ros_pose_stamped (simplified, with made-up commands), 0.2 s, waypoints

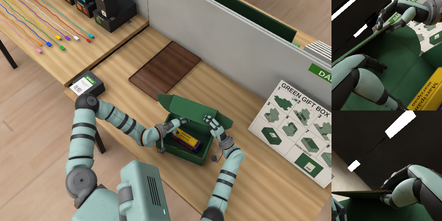R 601 12 202, 24 97 0, 2 0 100, 3, tips 9 38 103, 17 51 103, 4 55 106. L 580 100 106, 62 -29 -73, -66 31 -69, 81, tips 14 10 103, 18 -88 105, 4 -90 105. Base. Camera -36 -206 1356, 44 29 -85, 54 -84 -1
right_pose: {position: {x: 0.6010, y: 0.0117, z: 0.2024}, orientation: {x: 0.092, y: 0.702, z: 0.702, w: 0.078}}
right_gripper: {position: 0.0029}
right_thumb: {thumb_x: 0.0093, thumb_y: 0.0378, thumb_z: 0.1028}
right_index: {index_x: 0.0170, index_y: 0.0514, index_z: 0.1032}
right_middle: {middle_x: 0.0042, middle_y: 0.0553, middle_z: 0.1064}
left_pose: {position: {x: 0.5798, y: 0.0997, z: 0.1064}, orientation: {x: -0.499, y: 0.784, z: -0.312, w: 0.198}}
left_gripper: {position: 0.0806}
left_thumb: {thumb_x: 0.0135, thumb_y: 0.0097, thumb_z: 0.1034}
left_index: {index_x: 0.0180, index_y: -0.0876, index_z: 0.1048}
left_middle: {middle_x: 0.0036, middle_y: -0.0896, middle_z: 0.1053}
base: {forward: 0.0000, left: 0.0000, turn_left: 0.000}

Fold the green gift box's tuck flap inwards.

right_pose: {position: {x: 0.5938, y: 0.0120, z: 0.2166}, orientation: {x: 0.144, y: 0.717, z: 0.681, w: 0.026}}
right_gripper: {position: 0.0046}
right_thumb: {thumb_x: 0.0094, thumb_y: 0.0370, thumb_z: 0.1027}
right_index: {index_x: 0.0170, index_y: 0.0529, index_z: 0.1032}
right_middle: {middle_x: 0.0049, middle_y: 0.0568, middle_z: 0.1065}
left_pose: {position: {x: 0.5806, y: 0.0998, z: 0.0997}, orientation: {x: -0.499, y: 0.782, z: -0.316, w: 0.200}}
left_thumb: {thumb_x: 0.0154, thumb_y: 0.0206, thumb_z: 0.0984}
left_index: {index_x: 0.0180, index_y: -0.0893, index_z: 0.1046}
left_middle: {middle_x: 0.0037, middle_y: -0.0900, middle_z: 0.1050}
base: {forward: 0.0001, left: 0.0001, turn_left: 0.000}
